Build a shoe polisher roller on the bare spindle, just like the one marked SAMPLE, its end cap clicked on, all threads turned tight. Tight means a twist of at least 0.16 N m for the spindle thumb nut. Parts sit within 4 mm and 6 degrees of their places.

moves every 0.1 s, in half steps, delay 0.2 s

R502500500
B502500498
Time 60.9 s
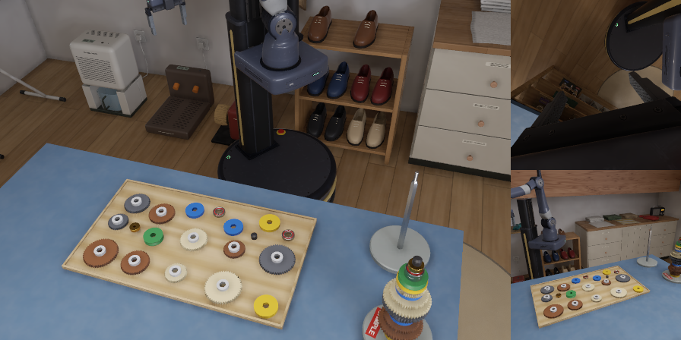C543 R414695647501600500583499556110e493615669

B507501493
B515503487
B522504480
B529504473
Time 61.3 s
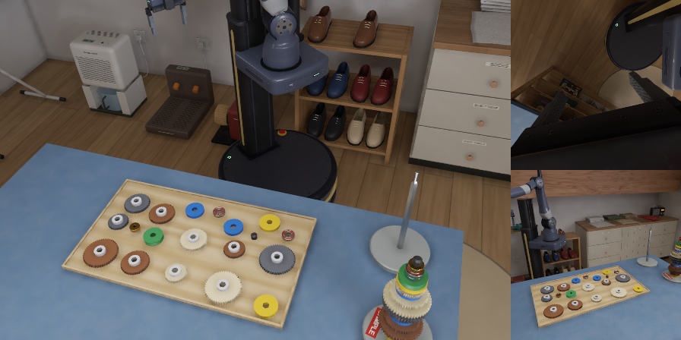C543 R414695647501600500583499555110e493615668

B536505467
B543506461
B548507456
B553507451
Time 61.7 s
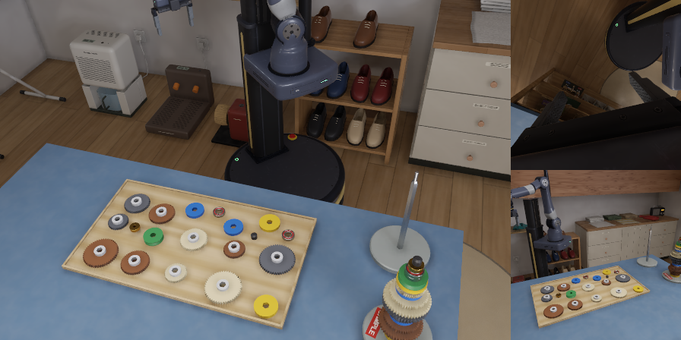C543 R421695645501600500588499548110e500615659

B558507446
B561507443
B568507437
B570509438
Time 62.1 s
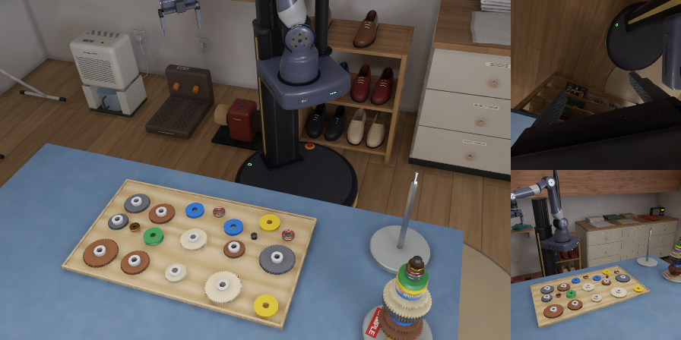C543 R427696642502600499594498534110e512614643

B569509438
B570510438
B571509436
B570508435
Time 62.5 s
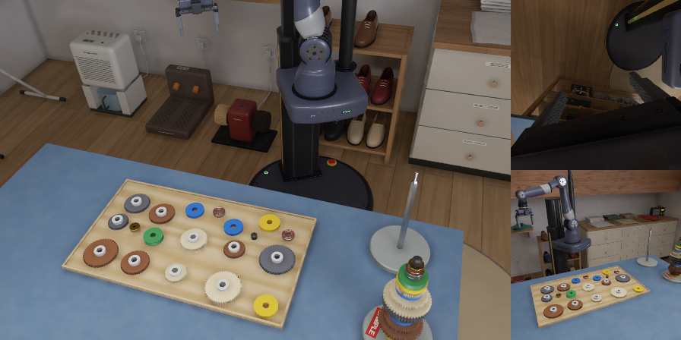C543 R443694632501600499599500515110e524614618

B567507437
B565507438
B567507436
B563507442
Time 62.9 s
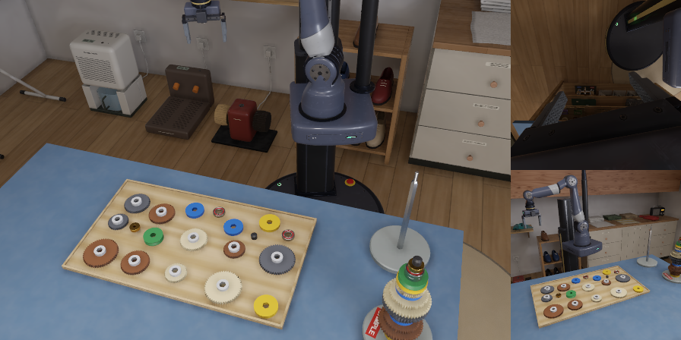C543 R448695618502600500600498496110e529614591

B556508449
B549507455
B543506460
B537505465
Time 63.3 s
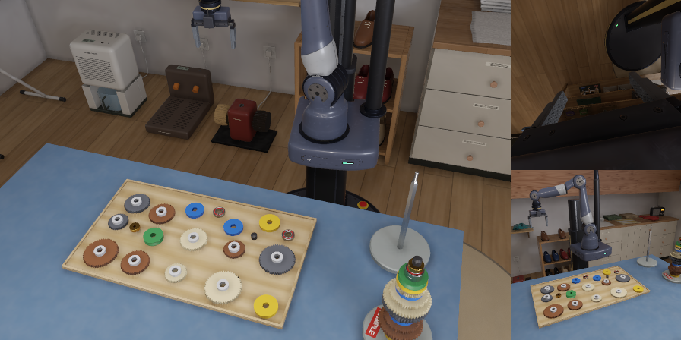C543 R458694609501600499598499479110e531614566

B532505470
B527506476
R494508513 B519505482
B510502490
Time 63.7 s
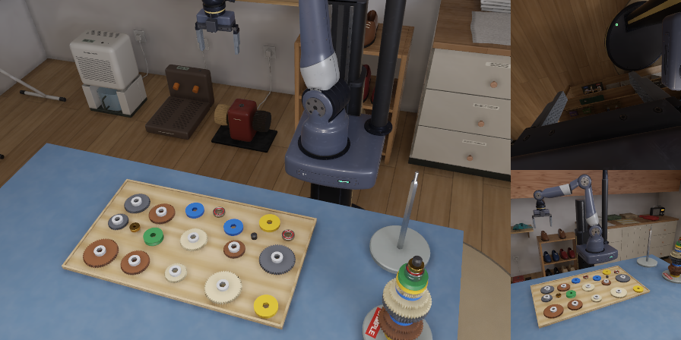C543 R462694600500600500595500469110e527614552

hold
hold
hold
hold
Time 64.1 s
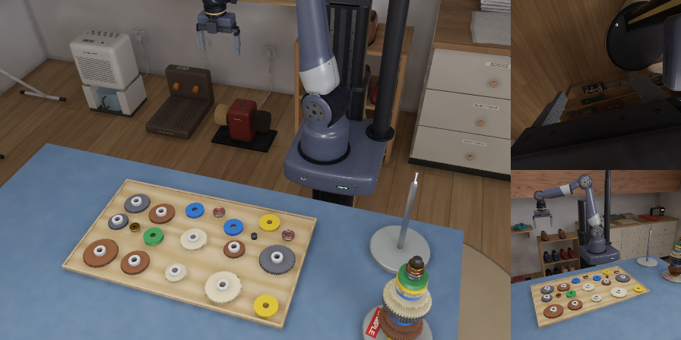C543 R462694600501600499594499466110e525615549

R503504491502502500460
R509512462506516499460
R520520427512532498460
R527526400515544493468
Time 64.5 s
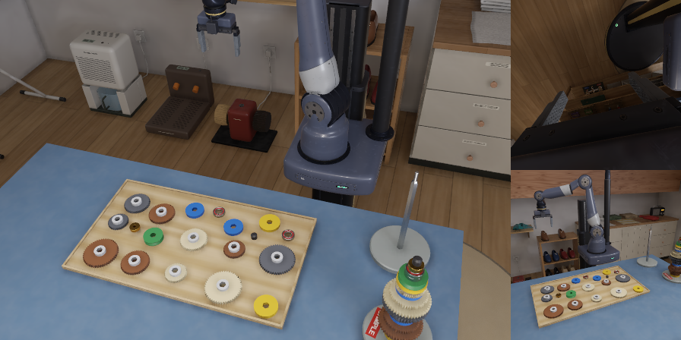C543 R462695599501600500593499464104e525615548

R531532387514550489500
R532534381514554487500
R532534381514554485500
R532534381511554484500
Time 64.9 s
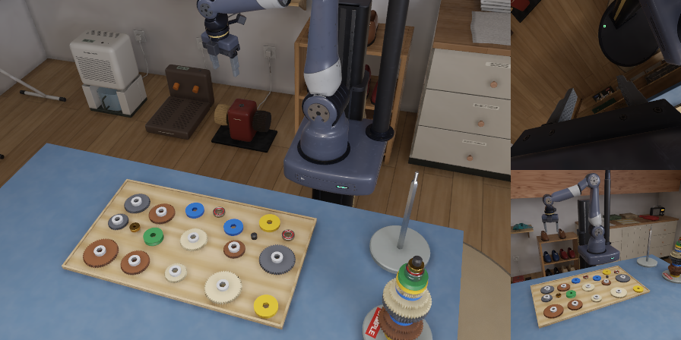C543 R468700577509599510576500435068e534613539

R532534383509554484500
R534536380507554482500
R532534381505554481500
R531534379502554479500
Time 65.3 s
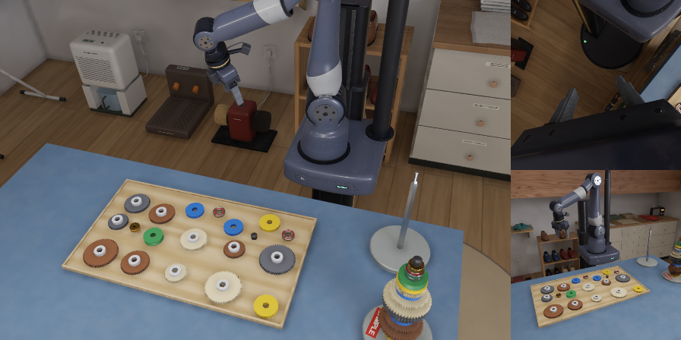C543 R475707551525596514544501410067e536613537

R531534379500554480500
R532534381498554480500
R532534381496554478500
R531534379492554479500
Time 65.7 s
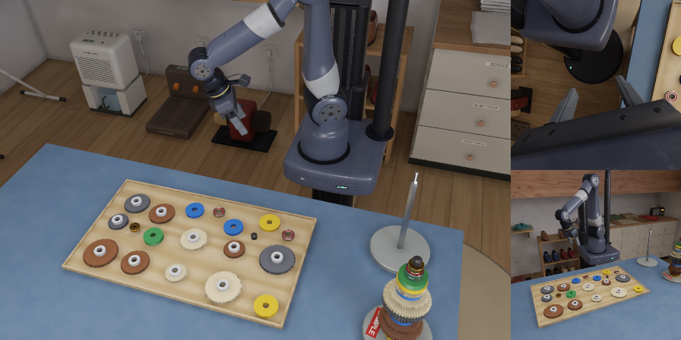C543 R482714524542591503505502400067e527613534

R531534379491556481500
R532532381491556481500
R530532381488554480500
R529532379487554482500
